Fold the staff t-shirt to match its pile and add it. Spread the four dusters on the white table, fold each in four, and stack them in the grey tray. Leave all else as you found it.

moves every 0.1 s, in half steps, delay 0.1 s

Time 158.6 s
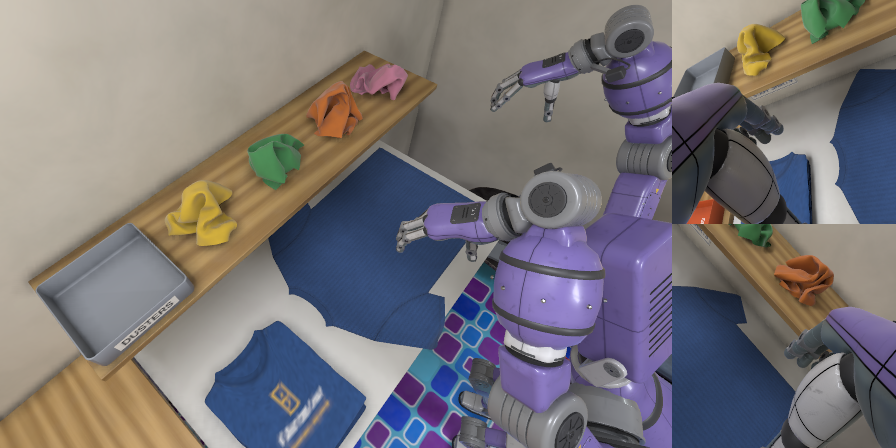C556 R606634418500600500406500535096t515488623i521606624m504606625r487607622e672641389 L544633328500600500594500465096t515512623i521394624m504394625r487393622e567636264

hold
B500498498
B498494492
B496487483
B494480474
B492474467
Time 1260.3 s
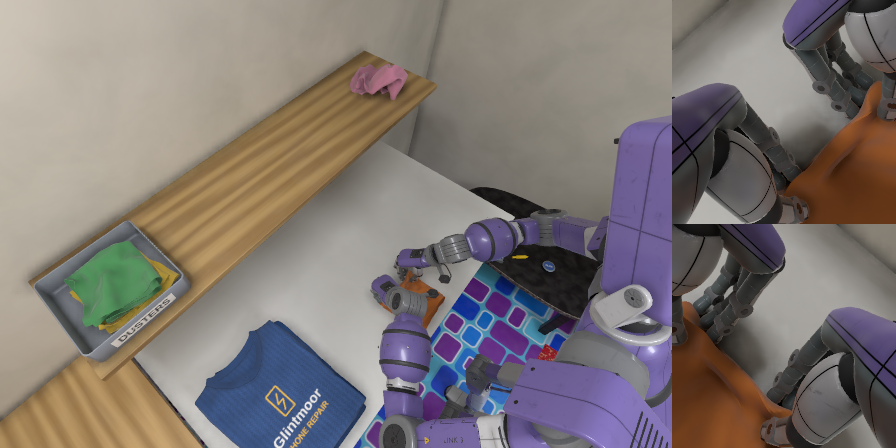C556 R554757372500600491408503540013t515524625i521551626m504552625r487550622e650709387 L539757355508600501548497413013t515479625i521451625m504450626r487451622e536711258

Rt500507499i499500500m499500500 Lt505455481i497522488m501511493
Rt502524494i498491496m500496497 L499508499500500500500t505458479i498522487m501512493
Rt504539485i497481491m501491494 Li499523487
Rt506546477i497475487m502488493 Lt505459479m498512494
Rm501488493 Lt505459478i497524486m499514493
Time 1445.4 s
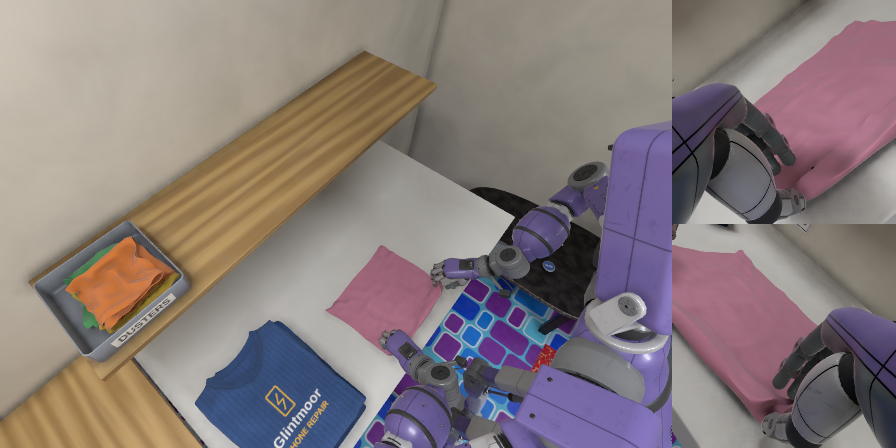C556 R582754363480598501405480523027t515526624i521570626m504568625r487567622e669679401 L542754317492598519559520422027t515474624i521431625m504432625r487434622e516682235

R512498492i500498500 L507496490496500496500i500502500r500499500
R514498489499500496500 L512496489496500496500m500501500
R517496489499500496500 L512496486494500497500
R516492490497500494500 L513494485494500497500
R513488493500500494500 L509488489
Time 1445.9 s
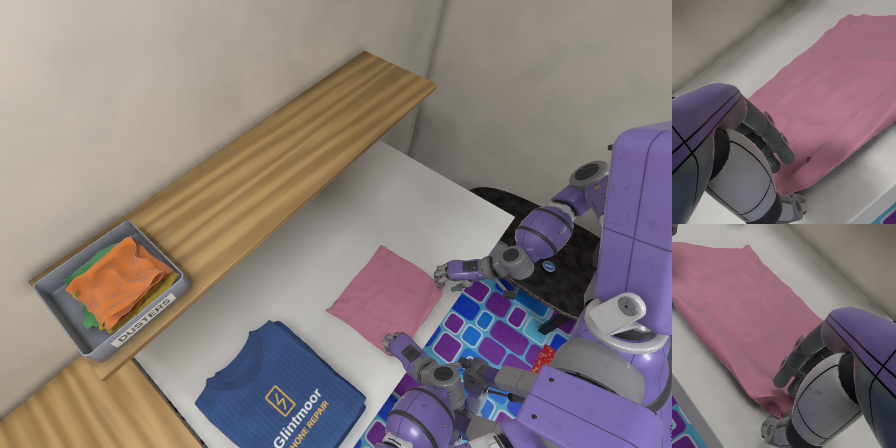C556 R585753361484599500404485523029t515525624i521569625m504569625r487569621e669678401 L544753314495599515560515421028t515475624i521432625m504431625r488431621e515680234

R509482497499498496500 L504482493497502497500
R501474504 L496474498
R494468511499500499500 L487468504499500499500
R484464518 L481464512
R480464522 L477464516
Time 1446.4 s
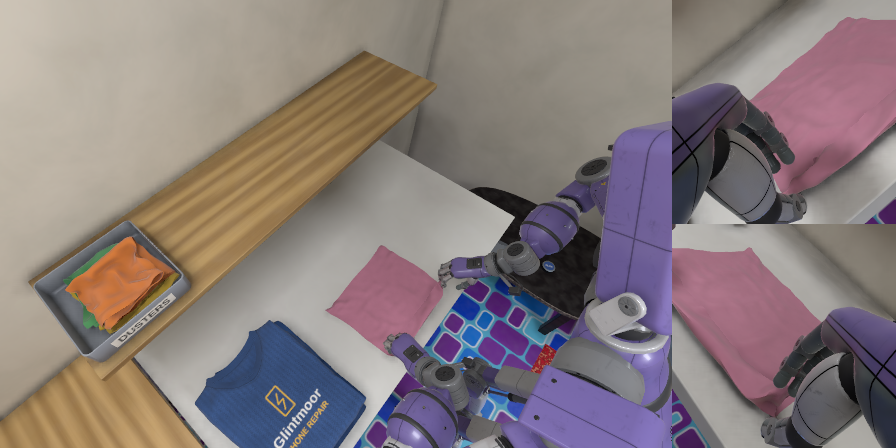C556 R587747361487599498403488523028t515525624i521569625m504569625r487569621e671674401 L544747312497599513560512421028t515475624i521432625m504432625r488431621e515677232

R484476515 L483476514
hold
hold
R500500500
R499500501
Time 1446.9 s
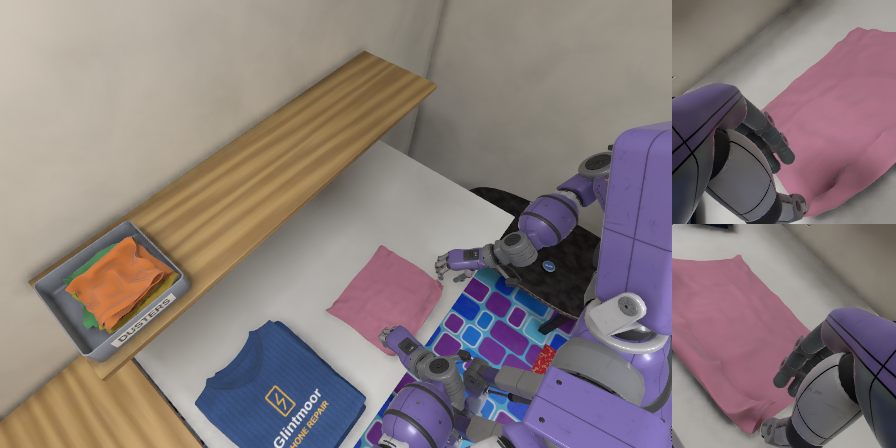C556 R584743364487599498403488523028t515525624i521569625m504569625r487569621e671671402 L541743315497599513560512421028t515475624i521432625m504432625r488431621e514674232

R487502507501504501500 L494504506500500503500e496496510
R473506515504506502500 L488506514
R457512524506510503500e456512509 L482512525501502504500
R448516530507512504500 L479516531501502507500
R446518527506514506500 L479520533503502509500
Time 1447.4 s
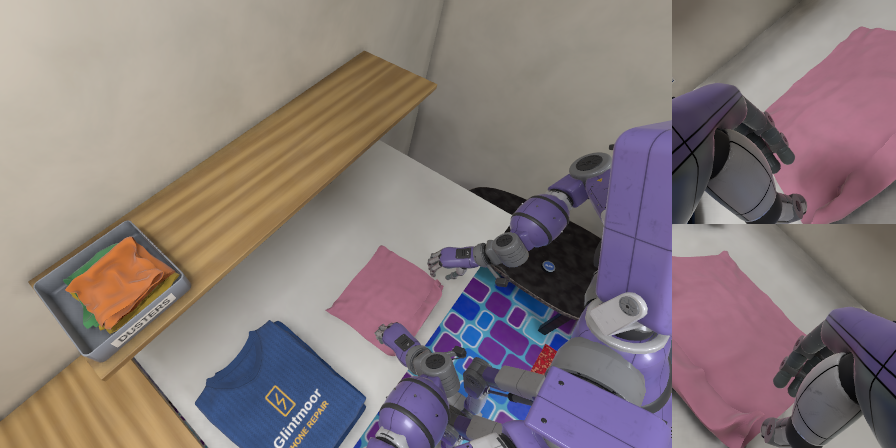C556 R578744368486599502405486528028t515525624i521569625m504569625r487569621e666673403 L539744318494599513559514420028t515475624i521432625m504432625r488431621e513674234

R450520523507514504500 L479520533503502509500
R454524519506510503500 L481524532
R457528516 L481528532
R466530510 L485530528
R476528504 L491528522e498510527
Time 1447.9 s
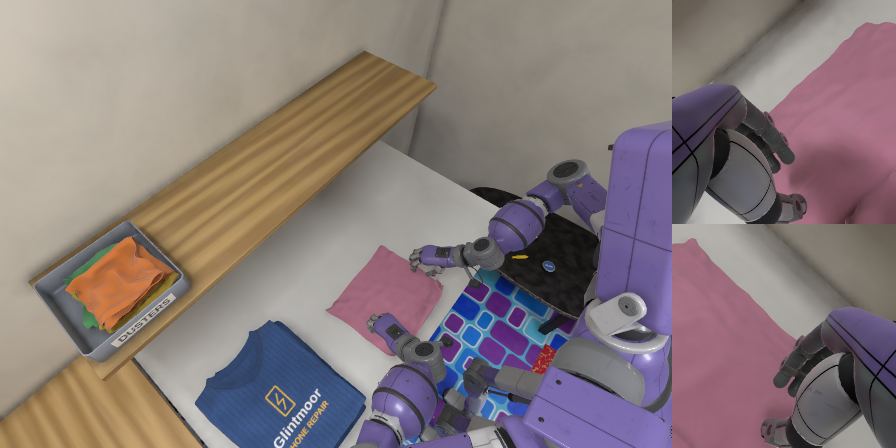C556 R565751374484598507408482535028t515525624i521569625m504569625r487569621e655679403 L533751327490598514557518420028t515475624i521432625m504432625r488431621e512678242

R489524497 L501524510
R499520490 L508520500
R509512486 L513512493
R516504485e504500499 L514504489
R519500482 L514500486
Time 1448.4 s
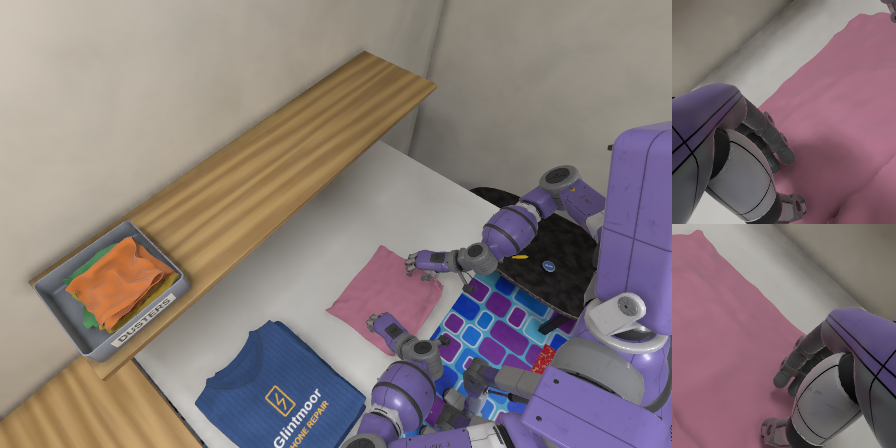C556 R564755372484598507408482535028t515525624i521569625m504569625r487569621e651684402 L534756328490598514557518420028t515475624i521432625m504432625r488431621e513681246

R520500481 L514500486
R523502481 L516502485
R523502481 L517500486
R523502481 L517500486
R523500481 L514500486
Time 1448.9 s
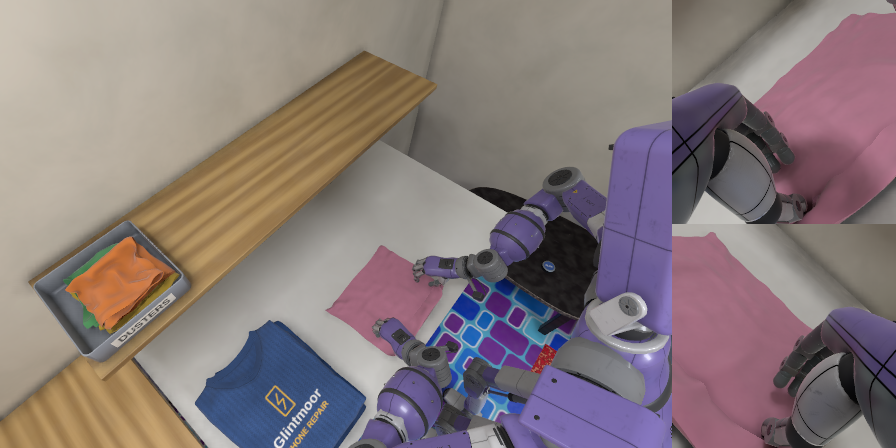C556 R570756367483598507408482535028t515525624i521569625m504569625r487569621e654684401 L538756324490598515557518420028t515475624i521432625m504432625r488431621e514682243

R523500481 L514500486
R522500482 L514500486
R522500482 L514502486
R522500485e508500500 L513500485e500500497
R524500485 L513500485
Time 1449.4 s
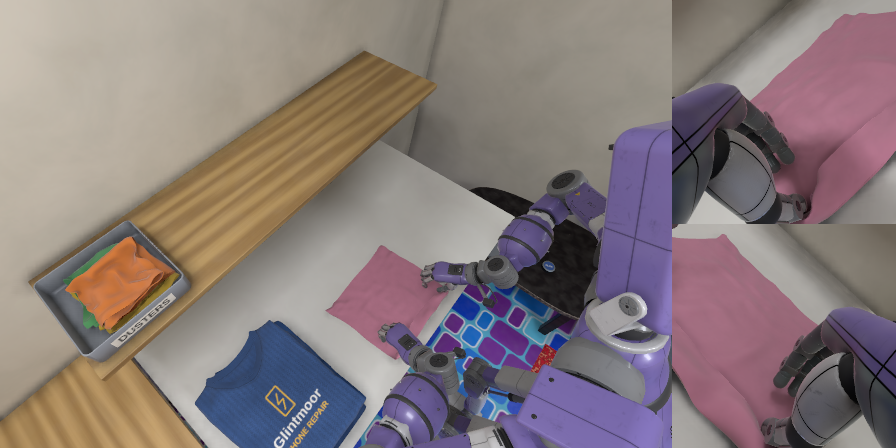C556 R575755362483598507408482535028t515525624i521569625m504569625r487569621e657686400 L542756321490598515557518420028t515475624i521432625m504432625r488431621e515684242

R522500485 L513500485
R523500484 L515500483
R522500485 L515500483
R520500489 L512500486
R514500492 L509500489
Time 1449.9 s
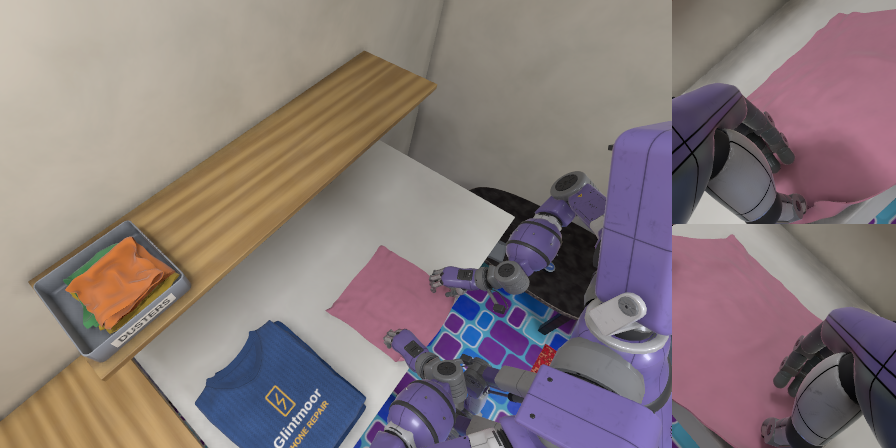C556 R581755358483598507408482535028t515525624i521569625m504569625r487569621e660687399 L546756317490598515557518420028t515475624i521432625m504432625r488431621e515684240

R507500496 L504500493
hold
hold
hold
R504500499 L500500497
R507500499499500499500 L500500492
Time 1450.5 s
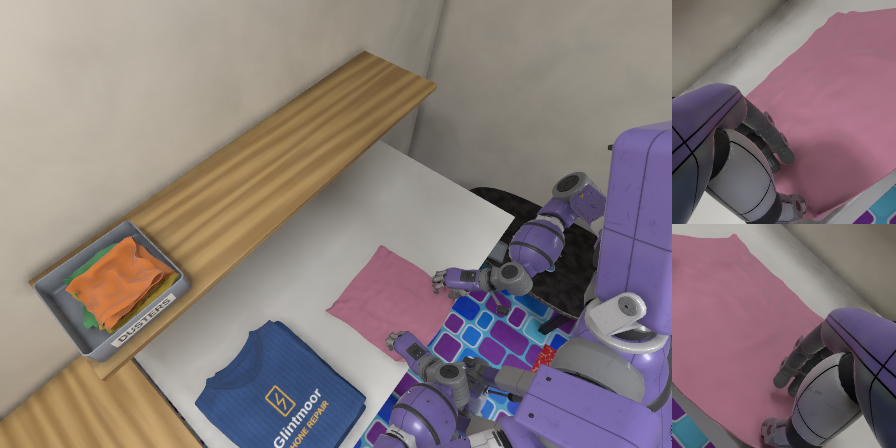C556 R583755358483598507408482535028t515525624i521569625m504569625r487569621e662687399 L546756315490598514557518420028t515475624i521432625m504432625r488431621e516685238

R513500499 L500500483
R513500499 L501500477499502501500
R513500499 L501500475
R514498500 L498498472
R514496503 L495496472
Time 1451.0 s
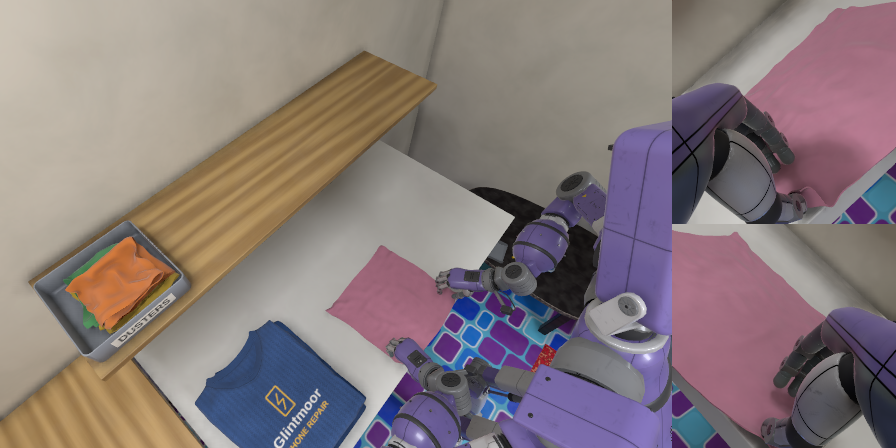C556 R586755357484599506408483535028t515525624i521569625m504569625r487569621e664686399 L547755311489598514556518419028t515475624i521432625m504432625r488431621e516683234

R513492505 L492494474e502480473
R508488509 L489490480e501476477
R505482511 L485484487
R500478514 L482478495
R497474520 L480472502
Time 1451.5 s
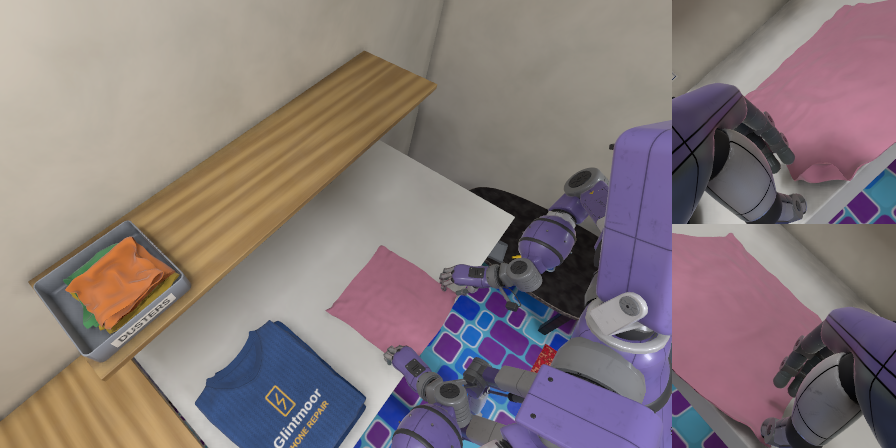C556 R588752359484599506408483535028t515525624i521569625m504569625r487569621e668683399 L544753305489598514556517419028t515475624i521432625m504432625r488431621e517678227

R491470525 L477466511
R487468527 L473466515
R485470525 L473470518
R488478520e500478508 L478478515
R494488511e498486507 L490488510
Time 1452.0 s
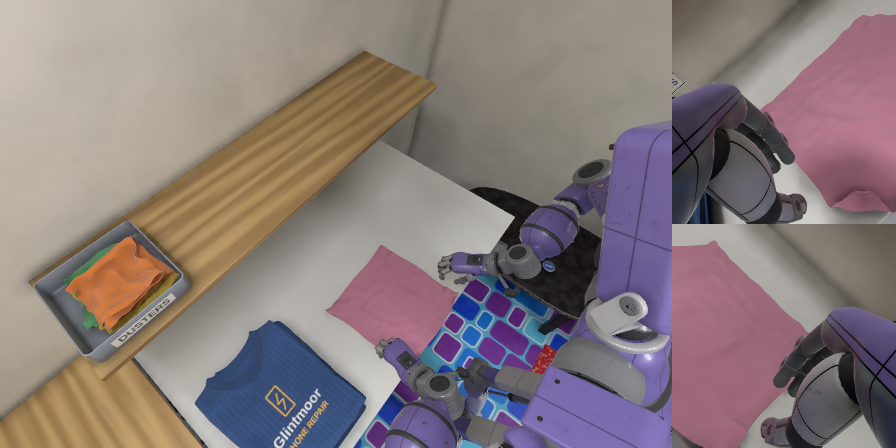C556 R586745365484599506408483535028t515525624i521569625m504569625r487569621e670677401 L537745308489598514556517419028t515475624i521432625m504432625r488431621e516672224

hold
R500500500
hold
L500502503
L504506513
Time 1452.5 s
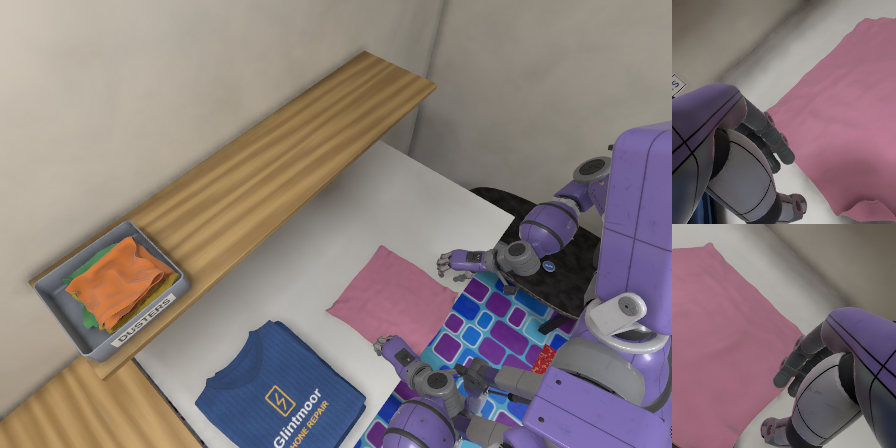C556 R585744366484599506408483535028t515525624i521569625m504569625r487569621e670675402 L537744309489598514556517419028t515475624i521432625m504432625r488431621e516671225

L509512527e486516541
L517522541500498497500e483526560
L523528547e488536569
L529532547e495542568
L530534540e500542561
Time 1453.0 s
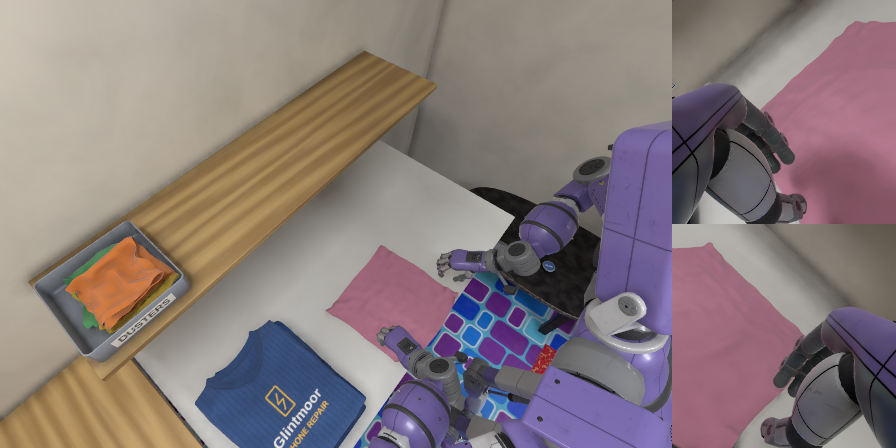C556 R585744366484599506408483535028t515525624i521569625m504569625r487569621e670675402 L541749318490599514557517420028t515475624i521432625m504432625r488431621e513677236

L522530523e505532540
L515526507e505524520
L510518496e506514503
L510512488e504508493
L505504479e503500483
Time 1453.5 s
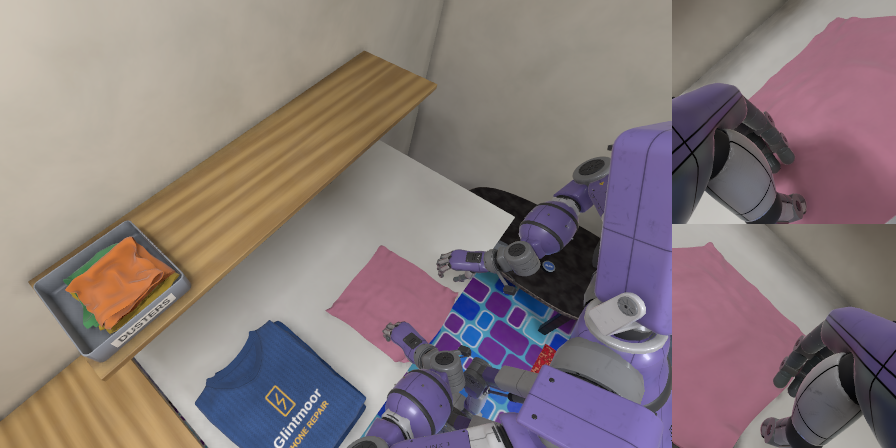C556 R585744366484599506408483535028t515525624i521569625m504569625r487569621e670675402 L545755322490599514557517420028t515475624i521432625m504432625r488431621e514684245

L502502473e503494475
L499500473e504492472
L499500473e503492475
L501502472
L499500473
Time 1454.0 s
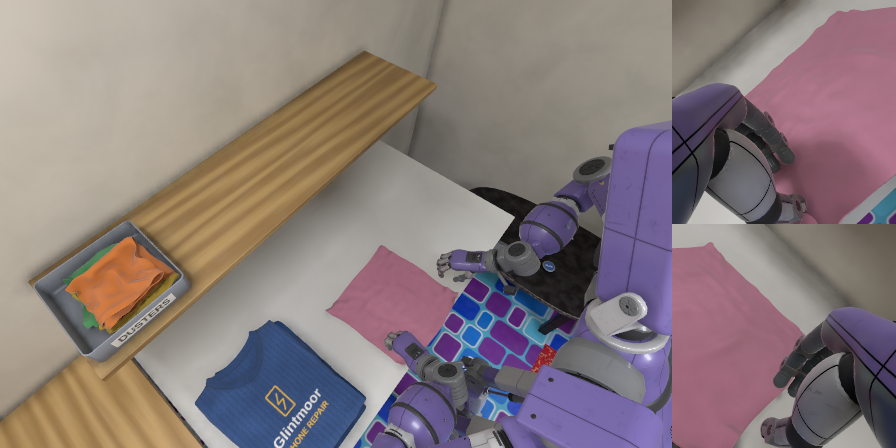C556 R585744366484599506408483535028t515525624i521569625m504569625r487569621e670675401 L546756315490599514557517420028t515475624i521432625m504432625r488431621e515683239

L501498475
L501500475
L501500475
L499502473
L498498474
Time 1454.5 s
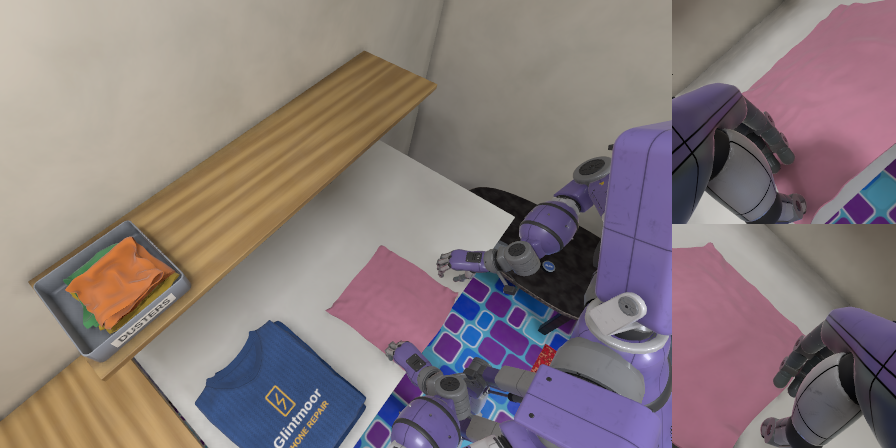C556 R585744366484599506408483535028t515525624i521569625m504569625r487569621e670675402 L546756308491599514557517420028t515475624i521432625m504432625r488431621e516682232

L498496477
L495488483
L490480490
L482474498
L476470506e495470489
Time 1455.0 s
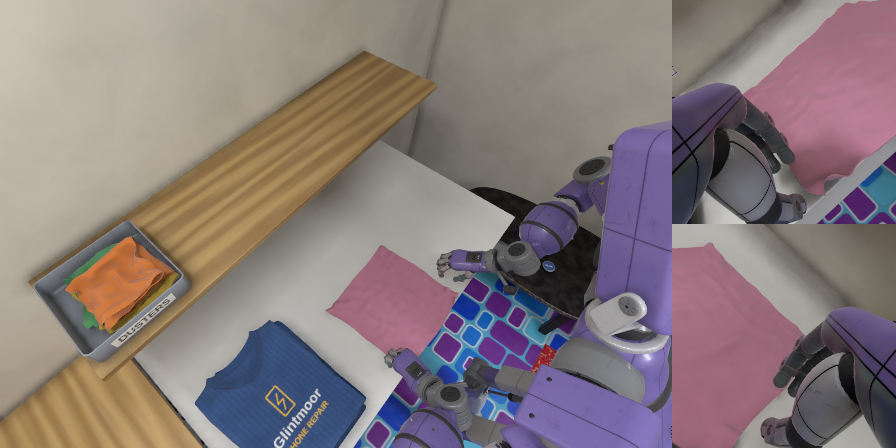C556 R585744366484599506408483535028t515525624i521569625m504569625r487569621e670675402 L544753304490599514557517420028t515475624i521432625m504432625r488431621e518678226

L471468513e492470494
L467470518e493472496
L470474518e494478497
L478480515
L488490508
